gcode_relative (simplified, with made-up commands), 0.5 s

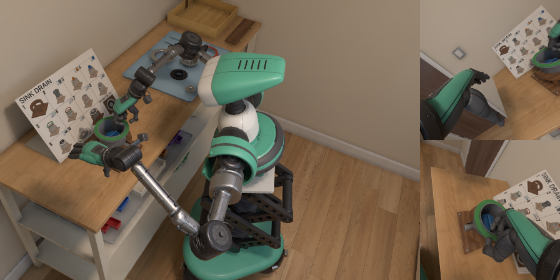R 509 18 148, -11 -1 -99, 87 48 -10, 9, tips 17 30 106, 18 64 108, 6 43 73, -10 41 62, -22 40 56. L 517 328 270, 32 -13 -94, -87 35 -34, 96, tips 15 12 123, 21 -106 124, 4 -106 125, -13 -107 122, -28 -104 102. Base. Camera 118 1066 1235, 4 -69 -72, -98 -15 10

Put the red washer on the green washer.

T1 G91 G1 X0.5 Y0.1 Z15.5
T1 M100 (ring) 0.0 -0.9 2.2
T1 M100 (little) 0.8 -0.1 1.5
